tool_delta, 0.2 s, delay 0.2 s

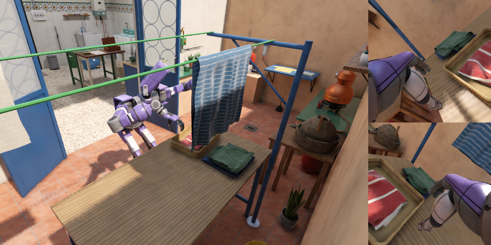R -24 792 1286, 25 97 -8, 92 -26 -30, 75, tips 15 2 125, 21 92 125, 4 92 126, -13 92 122. L 232 793 1668, 16 97 -21, -60 26 76, 80, tips 15 1 125, 21 -94 126, 4 -94 126, -13 -94 122. Base. Camera 995, 2 50 87, 100 -4 0

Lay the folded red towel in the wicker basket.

R481495499500498505505t500497500i500503500m500503500r500503500 L500500500500500500499t500500500i500500500m500500500r500500500 B500500500
